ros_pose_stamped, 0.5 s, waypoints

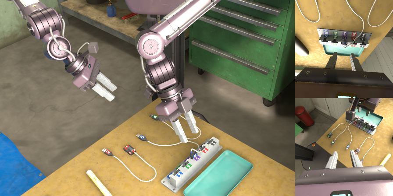R 481 -125 182, -4 64 -76, 100 6 0, 38. L 585 119 123, 30 40 -87, -80 60 0, 39. Camera 1289 128 845, -76 -13 -64, -12 99 -6
right_pose: {position: {x: 0.4809, y: -0.1245, z: 0.1822}, orientation: {x: -0.644, y: -0.683, z: -0.237, w: 0.250}}
right_gripper: {position: 0.0377}
left_pose: {position: {x: 0.5853, y: 0.1189, z: 0.1230}, orientation: {x: -0.430, y: 0.866, z: 0.116, w: 0.229}}
left_gripper: {position: 0.0387}

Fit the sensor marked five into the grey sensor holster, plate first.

right_pose: {position: {x: 0.4810, y: -0.1246, z: 0.1825}, orientation: {x: -0.644, y: -0.683, z: -0.237, w: 0.250}}
left_pose: {position: {x: 0.5790, y: 0.1099, z: 0.1425}, orientation: {x: -0.430, y: 0.865, z: 0.117, w: 0.229}}
